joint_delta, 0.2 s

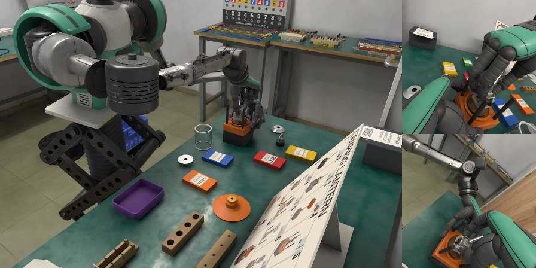R joints 97 27 -95 102 88 -47 -2, 442 88 119, 0 0 -100, 23 97 1, 20, tips 15 29 124, 24 64 125, 6 65 125, -10 43 56, -22 42 51. L joints 7 26 -3 110 80 -66 12, 446 103 60, -23 -82 -53, -96 28 0, 70, tips 15 -5 125, 23 -90 127, 6 -90 124, -10 -43 56, -22 -42 51. Torso joints 235. Base. Camera 615 -797 561, -28 81 -52, 95 32 -1

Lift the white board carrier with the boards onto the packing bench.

R500500500500500500500485t501510497i499494498m500494497r499500500l501499500 L500500501500501500500485t500475498i499512500m500512499r500501500l501501501 B500500500
